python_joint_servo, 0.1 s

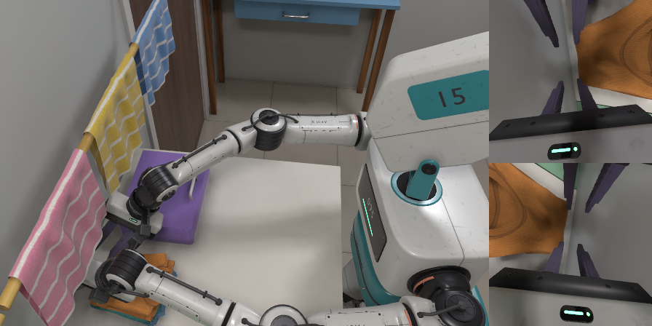R joints 96 2 -92 42 75 -59 -40, 758 -18 99, 61 13 -78, 79 -12 60, 34. L joints 90 7 -72 32 76 -62 -78, 782 85 98, 55 -27 -79, -79 13 -60, 34. Torso joints 207. Base. Camera 431 574 1054, -1 -67 -74, -100 3 0
right.servo_j([1.675, 0.032, -1.613, 0.739, 1.314, -1.034, -0.697])
right.gripper.move(0.034)
left.servo_j([1.571, 0.118, -1.258, 0.563, 1.323, -1.074, -1.368])
left.gripper.move(0.034)
torso.move(0.207)
base.move(0.000, 0.000, 0.000)

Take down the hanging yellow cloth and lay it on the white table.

right.servo_j([1.709, 0.045, -1.603, 0.772, 1.327, -1.075, -0.687])
left.servo_j([1.617, 0.154, -1.331, 0.624, 1.388, -1.090, -1.326])
torso.move(0.206)
